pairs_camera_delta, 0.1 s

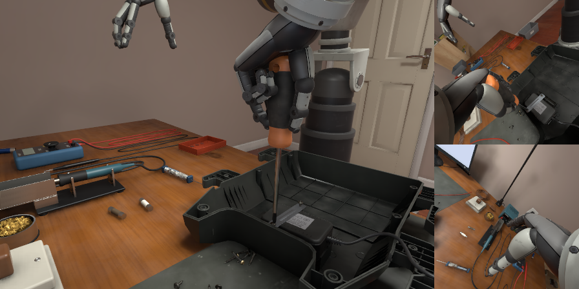R -126 -189 506, -1 95 30, -77 19 -60, 81, tips 13 -10 103, 18 89 104, 3 90 105, -11 90 102, -24 88 86. L 74 -27 313, 13 94 31, 56 19 -80, 19, tips 13 -23 104, 20 -54 104, 5 -55 103, -9 -36 47, -18 -35 43. Camera 254, 1 -95 -30

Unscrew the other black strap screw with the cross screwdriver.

R: position x=-1 y=+1 z=-3 rotation rx=+0.1 ry=+0.0 rz=+0.0 | L: position x=+4 y=+23 z=+7 rotation rx=+0.5 ry=+0.4 rz=-0.9 grip=-15 thumb thumb_x=+2 thumb_y=-22 thumb_z=-7 index index_x=-2 index_y=+6 index_z=-1 middle middle_x=+0 middle_y=+6 middle_z=-2 ring ring_x=+0 ring_y=+0 ring_z=+0 little little_x=+0 little_y=+0 little_z=+0
